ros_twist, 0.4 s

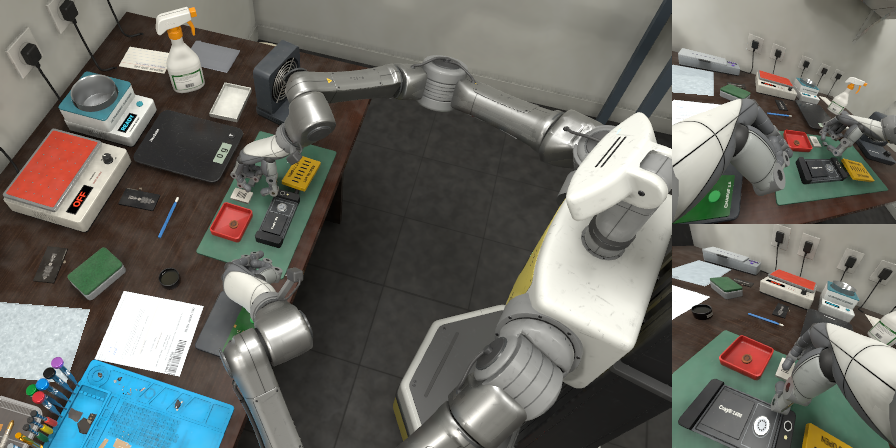R 707 69 46, -8 32 -95, 98 22 -1, 10, tips 17 32 122, 18 70 124, 7 47 80, -11 43 71. L 582 229 116, 24 -78 -57, -96 -29 0, 0, tips 23 -48 87, 19 -52 135, 6 -47 80, -11 -44 71. Camera 191 632 1109, 26 -46 -85, -86 -51 1

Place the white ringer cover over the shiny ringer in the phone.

right_twist: {linear: {x: 0.097, y: -0.005, z: -0.007}, angular: {x: -0.14, y: -0.05, z: -0.03}}
right_gripper: {position: 0.030}
right_thumb: {thumb_x: -0.003, thumb_y: -0.026, thumb_z: 0.003}
right_index: {index_x: -0.003, index_y: 0.028, index_z: 0.000}
right_middle: {middle_x: 0.000, middle_y: 0.000, middle_z: 0.000}
right_ring: {ring_x: 0.000, ring_y: 0.000, ring_z: 0.000}
left_twist: {linear: {x: 0.000, y: 0.000, z: 0.000}, angular: {x: 0.00, y: 0.00, z: 0.00}}
left_gripper: {position: 0.000}
left_thumb: {thumb_x: 0.000, thumb_y: 0.000, thumb_z: 0.000}
left_index: {index_x: 0.000, index_y: 0.000, index_z: 0.000}
left_middle: {middle_x: 0.000, middle_y: 0.000, middle_z: 0.000}
left_ring: {ring_x: 0.000, ring_y: 0.000, ring_z: 0.000}
